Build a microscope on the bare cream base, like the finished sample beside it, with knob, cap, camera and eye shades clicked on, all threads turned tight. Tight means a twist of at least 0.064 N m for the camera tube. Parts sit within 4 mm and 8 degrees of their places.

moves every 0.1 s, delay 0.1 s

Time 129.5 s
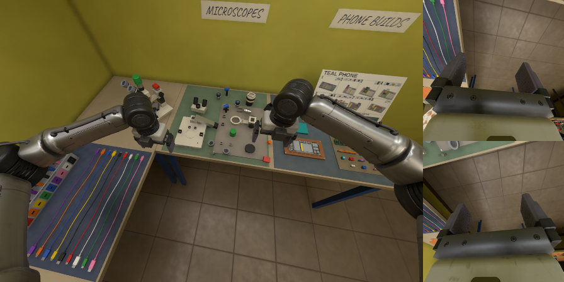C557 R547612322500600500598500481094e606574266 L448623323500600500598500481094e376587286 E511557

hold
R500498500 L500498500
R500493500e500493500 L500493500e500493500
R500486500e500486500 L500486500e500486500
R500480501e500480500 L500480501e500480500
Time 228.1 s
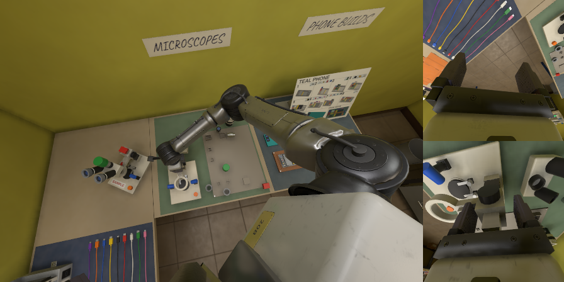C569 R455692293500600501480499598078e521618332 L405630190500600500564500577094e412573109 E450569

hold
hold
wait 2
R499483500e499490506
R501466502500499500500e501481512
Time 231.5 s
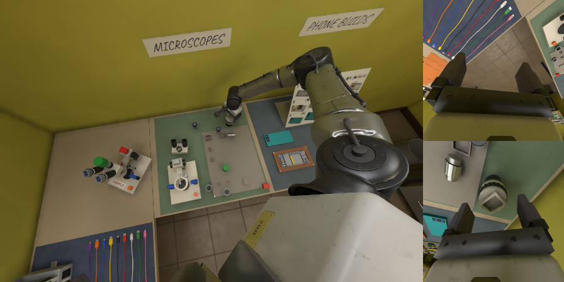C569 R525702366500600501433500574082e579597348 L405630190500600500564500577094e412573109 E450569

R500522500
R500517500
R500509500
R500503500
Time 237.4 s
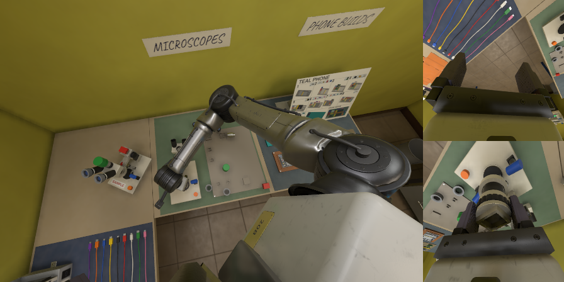C569 R460683268499600503405498532058e511615327 L405630190500600500564500577094e412573109 E450569

R500511501
R500509501
R500507500
R500505500
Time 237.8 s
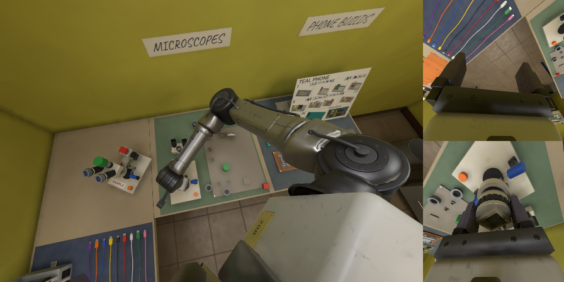C569 R460687269499600503405498532058e511617326 L405630190500600500564500577094e412573109 E450569

R500503500
hold
R500500500
hold
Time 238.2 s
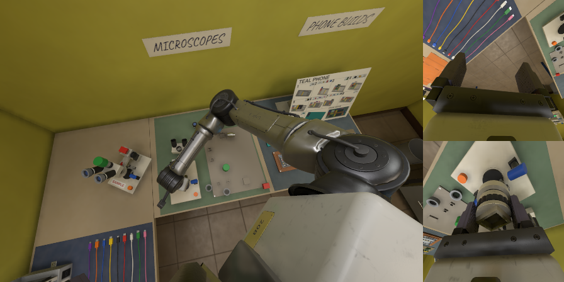C569 R460689269499600503405498532058e511618326 L405630190500600500564500577094e412573109 E450569

hold
R500501501
R500503501
R500504500
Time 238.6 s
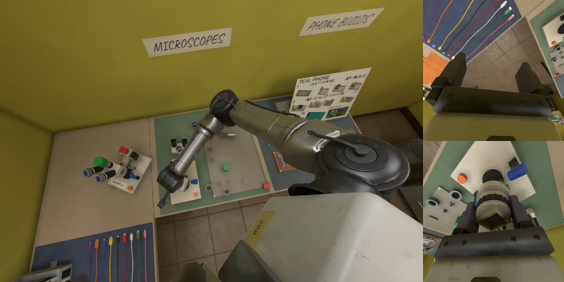C569 R460690269499600503405498532058e512618326 L405630190500600500564500577094e412573109 E450569

R500504500
hold
hold
R500502500499500500511
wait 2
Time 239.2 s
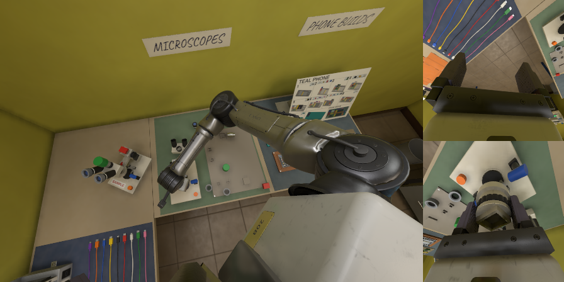C569 R460690269499600503405498532058e511619325 L405630190500600500564500577094e412573109 E450569

hold
hold
hold
hold
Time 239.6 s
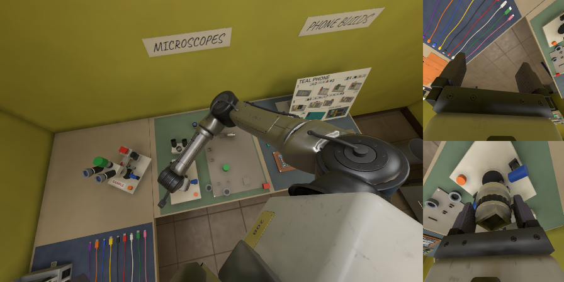C569 R460691269499600503405498532069e512619325 L405630190500600500564500577094e412573109 E450569

hold
R500482500
R500465502500499500500
R497457514500497500500
R494461529500494499500
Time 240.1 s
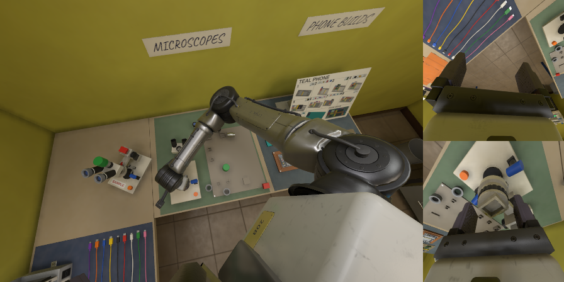C569 R460679271499600503405498530069e512613330 L405630190500600500564500577094e412573109 E450569

R491475546500492499500e511470524
R488492559499491500500e517475523
R488503564499490500500
R488509564499489500500
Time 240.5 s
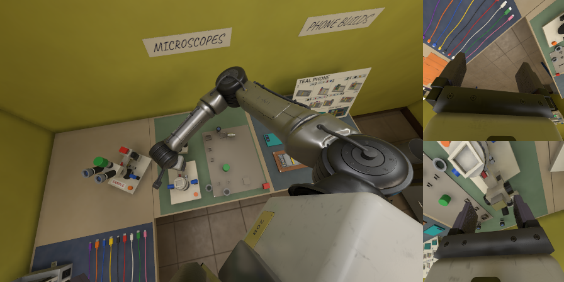C569 R455674294499600502401499517069e518602339 L405630190500600500564500577094e412573109 E450569

R488521558499489500500
R490534549499490499500
R494544532500492499500
R497548516500493500500
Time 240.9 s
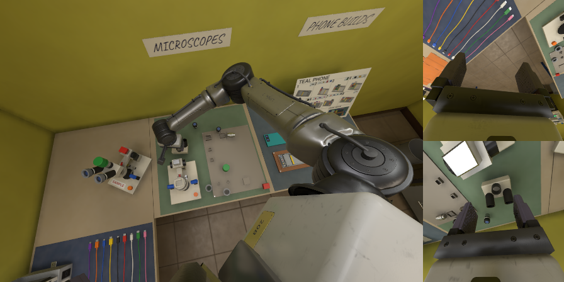C569 R451686314500600500400500503069e520605339 L405630190500600500564500577094e412573109 E450569

R499543505500495500500
R500532500500497500500
R500517499
hold
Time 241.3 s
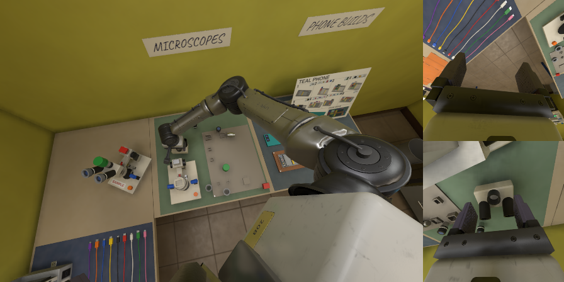C569 R451700316501600500400501498069e519612334 L405630190500600500564500577094e412573109 E450569

R500501499
hold
hold
R500500500
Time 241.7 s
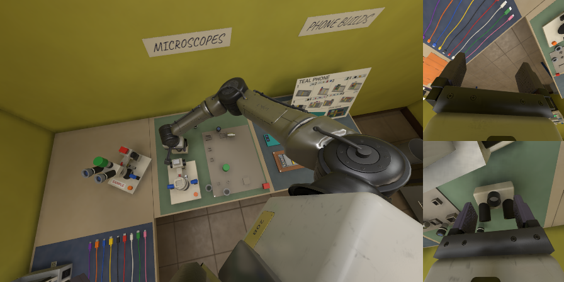C569 R451700316500600500400500498069e518612334 L405630190500600500564500577094e412573109 E450569

R500502500500499501484
R501507500
R501514499e497504495
R501520499
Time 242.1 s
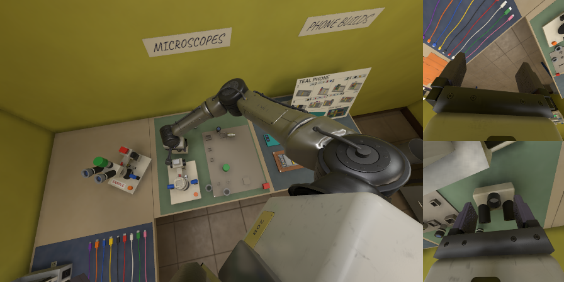C569 R451703316500600500400500497068e518614333 L405630190500600500564500577094e412573109 E450569

R500521500
R500518500
R500511500
hold
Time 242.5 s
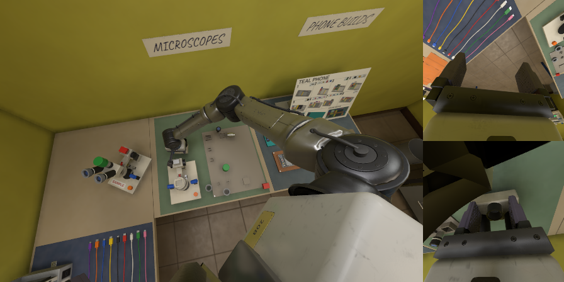C569 R451711315500600500400500497053e517618329 L405630190500600500564500577094e412573109 E450569

R500501501
hold
hold
R500500499500500500460
R500500500500500500460
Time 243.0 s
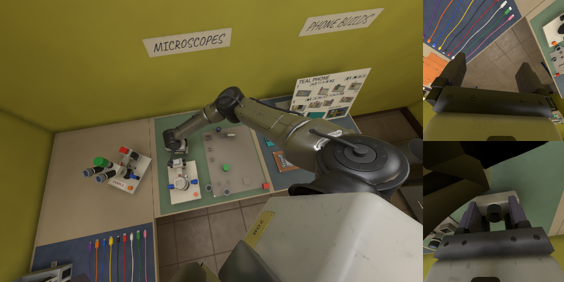C569 R451711315500600500400500497053e517618329 L405630190500600500564500577094e412573109 E450569

R500500500500500500460
hold
hold
R500500500500500500460
R500500500500500500464
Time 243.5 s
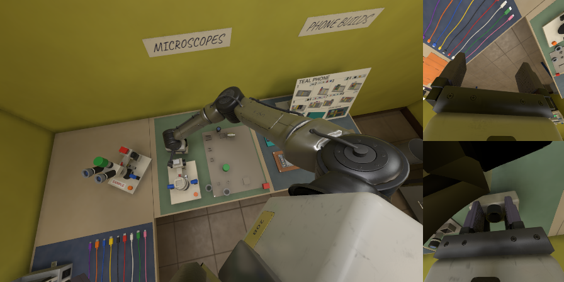C569 R451711316500600500400500497031e517618329 L405630190500600500564500577094e412573109 E450569

hold
hold
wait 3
R500482500500505500500
R500464500500513500500
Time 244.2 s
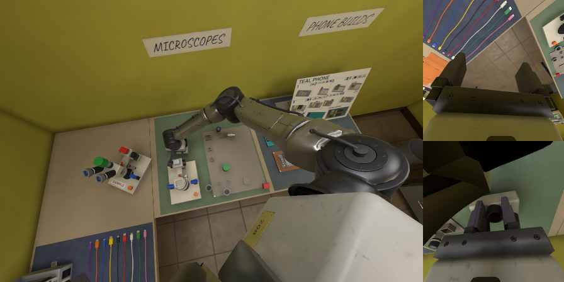C569 R451711315500600500400500498030e517617330 L405630190500600500564500577094e412573109 E450569

R499452502500525500500
R499449501500535500500e512478519
R499452500499541500500e510481516
R499456500499542501500e509486512
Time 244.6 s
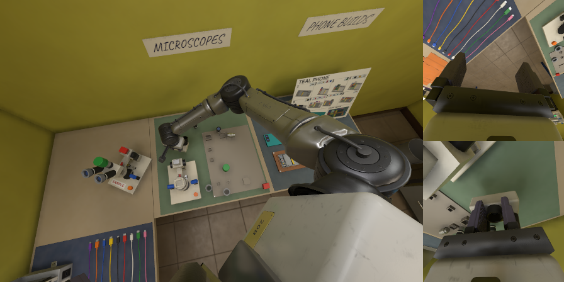C569 R451691315499600500407499537030e522608338 L405630190500600500564500577094e412573109 E450569

R499460500500542501500e509488510
R500462499500541500500e507489508
R500464497499541500500e506491507
R500465494499542501500e505493505
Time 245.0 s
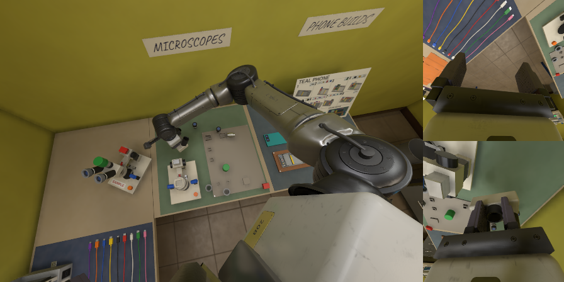C569 R451675315498600500446500584030e526604342 L405630190500600500564500577094e412573109 E450569

R502468488500542501500e503496503
R503473482500541500500e501499501
R505481475500541500500e498505497
R505488470500542500500e496510494
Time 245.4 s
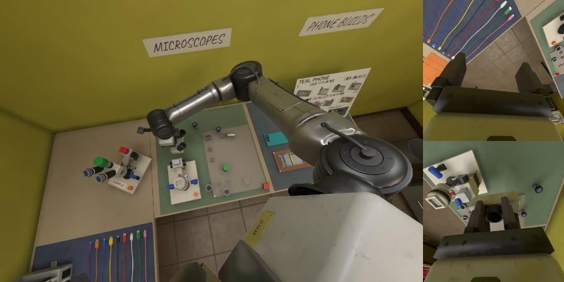C569 R452662309497600501504500600030e527604342 L405630190500600500564500577094e412573109 E450569

R506495467500542501500e495514491
R507501465500542501500e494519488
R507505463500542500500e493522485
R507507462500541500500e491525482
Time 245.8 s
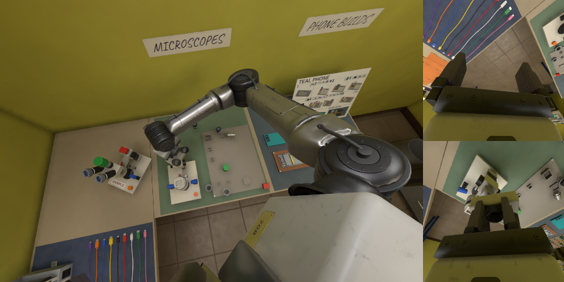C569 R455661295497600503561500579030e524612337 L405630190500600500564500577094e412573109 E450569

R508508460500540500500e491526479
R509510459500538500500
R507511465500530500500
R505511474500521500500
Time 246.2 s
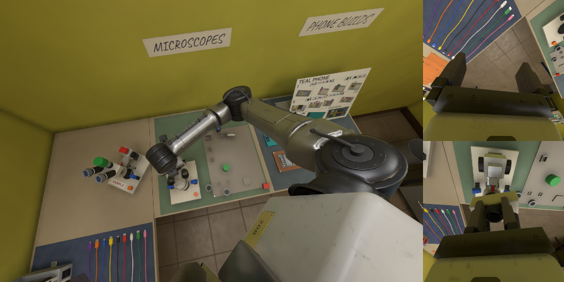C569 R458665278499600505594500534030e521623328 L405630190500600500564500577094e412573110 E450569

R502509488500511500500
R501506497
hold
hold
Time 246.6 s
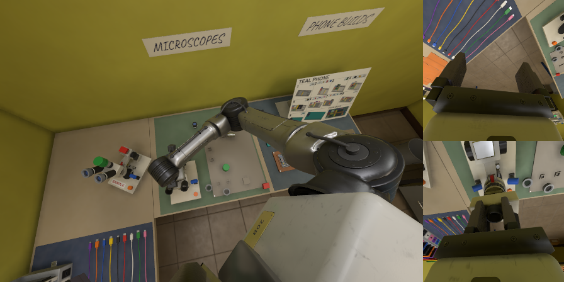C569 R459669273499600505598500520030e521626325 L405630190500600500564500577094e412573109 E450569

hold
R499501499499500500500
R499503499
R500504499
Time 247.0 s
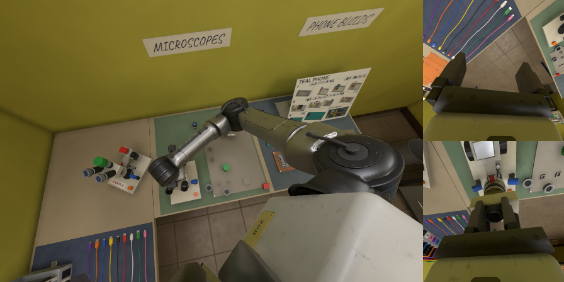C569 R459670273499600504598500520030e521626325 L405630190500600500564500577094e412573109 E450569

R500503500
R500504500
R500506501
R500506500
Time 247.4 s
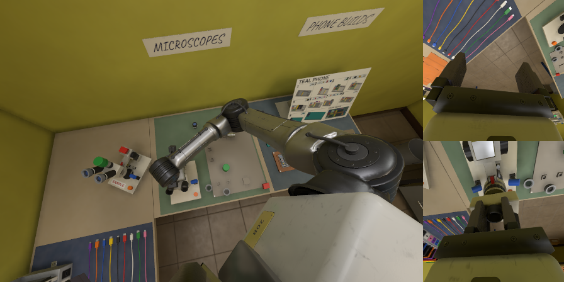C569 R459672273499600504598500520030e522627324 L405630190500600500564500577094e412573109 E450569

R500504500
R499502500
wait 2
R500501500500500500530
hold
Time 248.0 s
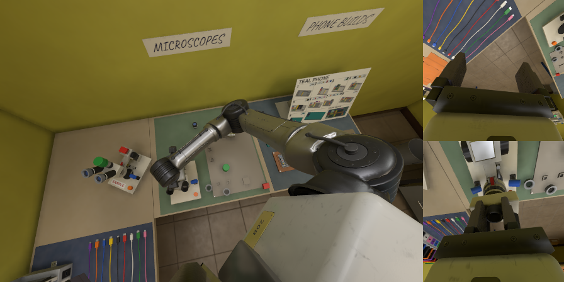C569 R459673273499600504598500520030e522628324 L405630190500600500564500577094e412573109 E450569

hold
hold
hold
hold
hold
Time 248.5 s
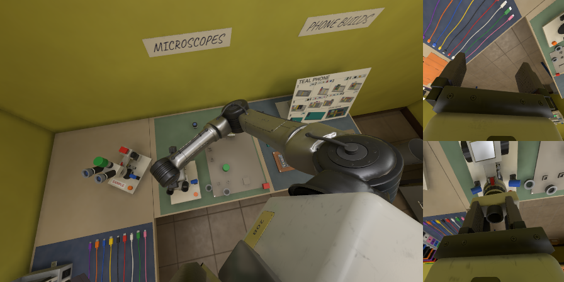C569 R459674273499600504598500520052e522628324 L405630190500600500564500577094e412573109 E450569

hold
hold
hold
R500483500
R501465499e493487508
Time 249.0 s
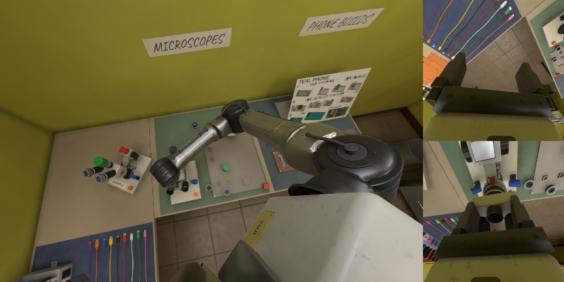C569 R459673273500600504598499520060e521627324 L405630190500600500564500577094e412573109 E450569

R505451499499500500500e493482512
R514451499499500501500e495474519
R534475498498500501500e514483521
R552503498498501501500e536500517
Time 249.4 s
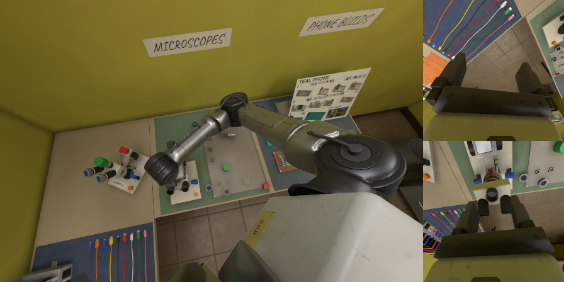C569 R463654273497600503598502521060e521619331 L405630190500600500564500577094e412573109 E450569

R561522497498501500500e550512512
R560528497498500501500e554512509
R558530498498500501500e556510507
R558529498498500501500
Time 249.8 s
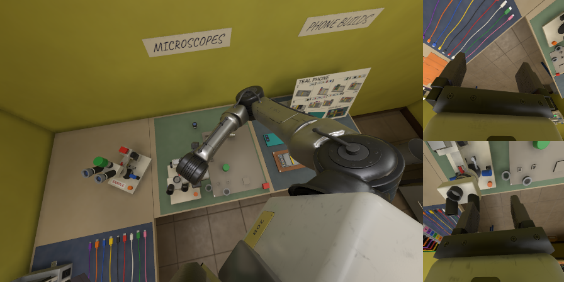C569 R488663272496600500598504520060e544624335 L405630190500600500564500577094e412573109 E450569

R558529498497500501500e563507500
R557529498497500502500
R557530498498500502500
R557529498498500501500
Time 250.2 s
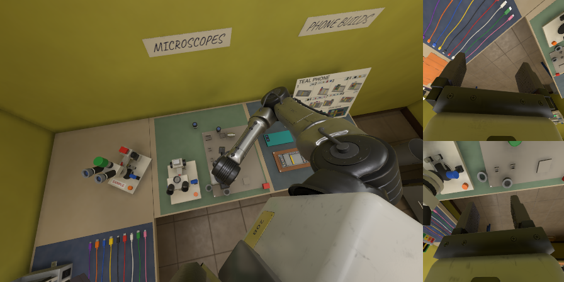C569 R512675271494600496598507519060e571624335 L405630190500600500564500577094e412573109 E450569

R557529497497501501500
R557529498497501502500
R558529498498500502500e545479496
R558529498498500501500e538479495
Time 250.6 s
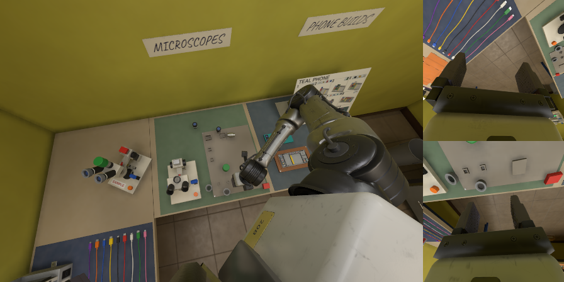C569 R537688270491599493598510518060e593617333 L405630190500600500564500577094e412573109 E450569

R556529498498500501500e534481494
R556528498498500501500e529483493
R552527498499500501500e522488493
R544525498499500501500
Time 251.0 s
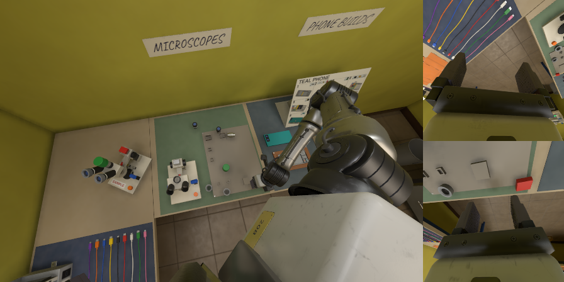C569 R561700269490599490598512518060e605610330 L405630190500600500564500577094e412573109 E450569

R531522498
R521519499
R509511499
R502504500
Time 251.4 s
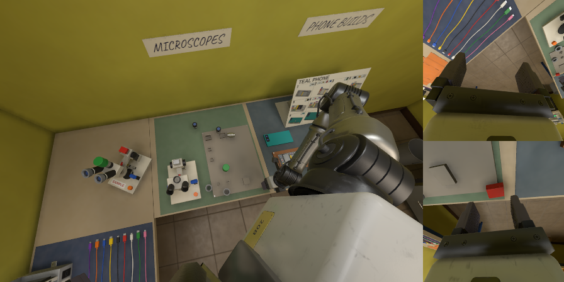C569 R573709268489599489597513518060e608611328 L405630190500600500564500577094e412573109 E450569

hold
hold
R499505499
R498510499499500500500
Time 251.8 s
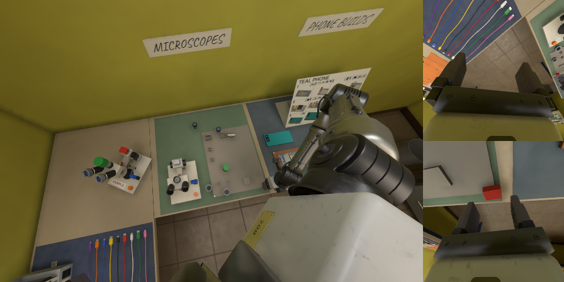C569 R573710268489599490597513518060e608611327 L405630190500600500564500577094e412573109 E450569

R498512498
R498512499
R498516498
R498519497
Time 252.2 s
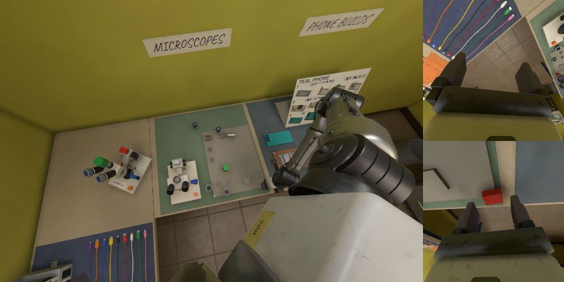C569 R573715268489599489597513518060e606616326 L405630190500600500564500577094e412573109 E450569

R499513497
hold
R500500501
hold
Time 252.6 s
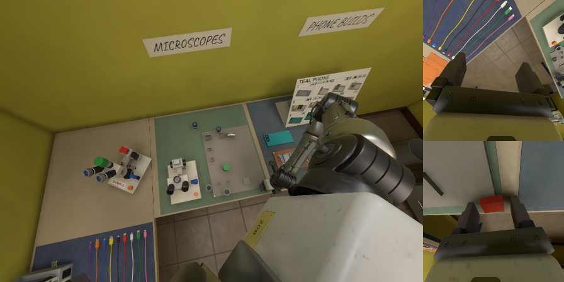C569 R572720267489599489597513518060e605618325 L405630190500600500564500577094e412573109 E450569

R499500500500500500460
R500500500500500500460
R500500500500500500460
hold
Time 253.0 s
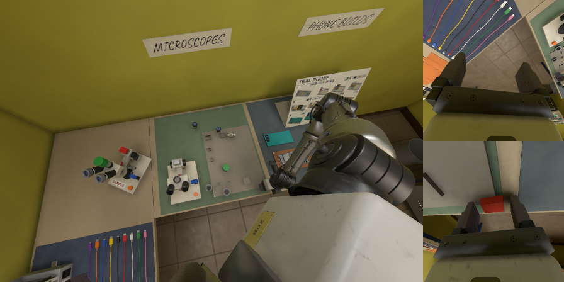C569 R572720267489599489597513518059e605618325 L405630190500600500564500577094e412573109 E450569

hold
R500500500500500500460
R500500500500500500460
hold
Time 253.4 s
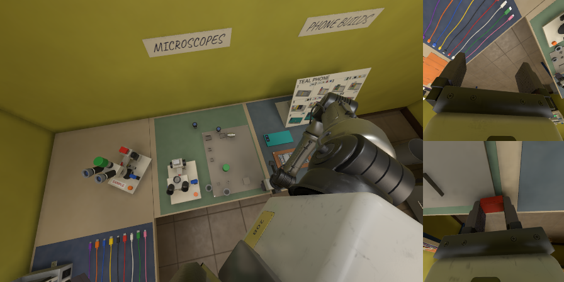C569 R572720267489599489597513518035e605618325 L405630190500600500564500577094e412573109 E450569

hold
hold
R498484501e501491507
R493469502e502483511
R476466506500500499500e496486513
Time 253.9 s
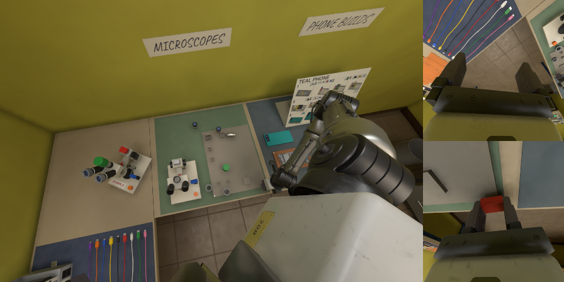C569 R571713267489599489597513518035e606614327 L405630190500600500564500577094e412573109 E450569

R457472509499500499500e485495513
R446477510498500498500e477502514
R445478511e473505513
R446479511498499498500
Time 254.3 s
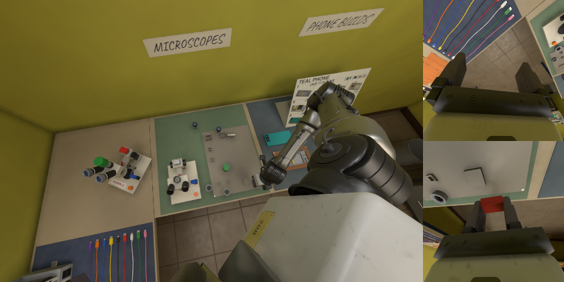C569 R551702271491599487598511518035e597614333 L405630190500600500564500577094e412573109 E450569

R446479511498499498500
R445480511498500498500
R446480511498500498500
R446479511498500498500e458503511
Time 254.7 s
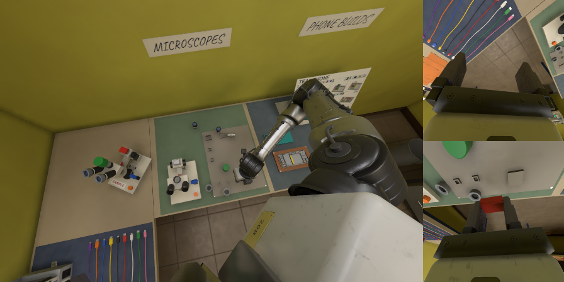C569 R528693276494599484598509518035e583617337 L405630190500600500564500577094e412573109 E450569

R445479511499500498500
R445480511499499498500
R447480510498499497500
R447479511498500497500
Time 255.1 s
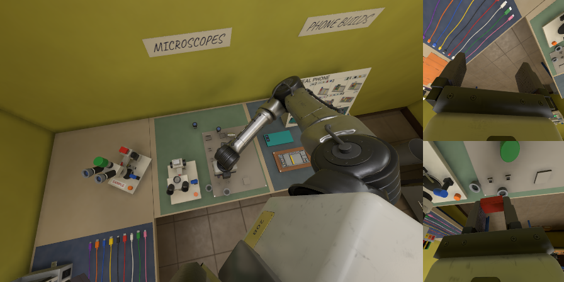C569 R505685281498598482598505519035e565617341 L405630190500600500564500577094e412573109 E450569

R446479511498500498500e456494504
R445479511498500498500e455492503
R446480511e456492500
R446480511499500498500
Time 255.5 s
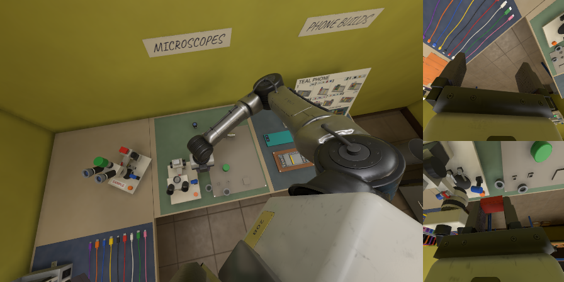C569 R481676285501598479598503519035e546615342 L405630190500600500564500577094e412573109 E450569

R447481511499500498500
R448486511498500499500
R454494509
R469507506
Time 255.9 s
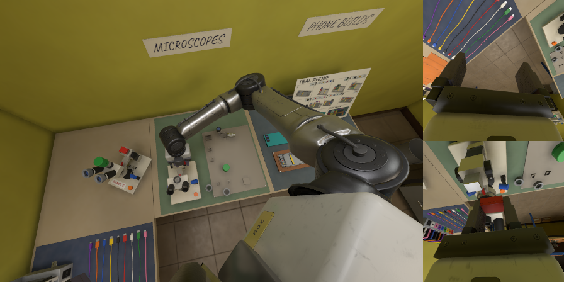C569 R460670290504597477598501519035e529613339 L405631190500600500564500577094e412573109 E450569

R484516504500499499500
R495516502
R499509500
hold
